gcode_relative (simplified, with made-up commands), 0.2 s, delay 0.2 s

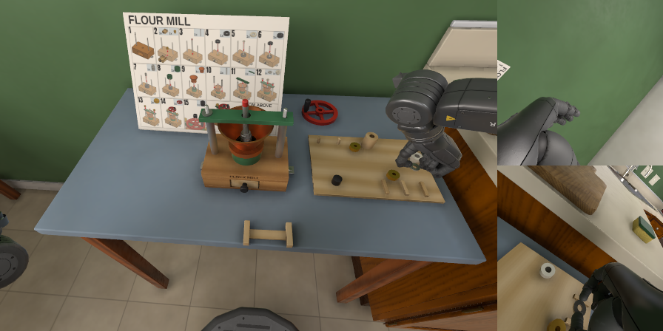R 484 -354 856, 0 0 -100, -6 -100 0, 8, tips 18 30 107, 18 62 108, 6 45 65, -10 42 58, -22 42 52. L 309 441 1122, 0 0 100, -97 -26 0, 96, tips 15 11 123, 21 -104 125, 4 -105 125, -12 -105 122, -28 -103 103. Base. Head 4 45. Camera 132 6 1291, 61 4 -79, 6 -100 -1

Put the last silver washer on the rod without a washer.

T1 G91 G1 X1.6 Y25.0 Z12.7 A0.1 B0.0 C8.1 S0.0
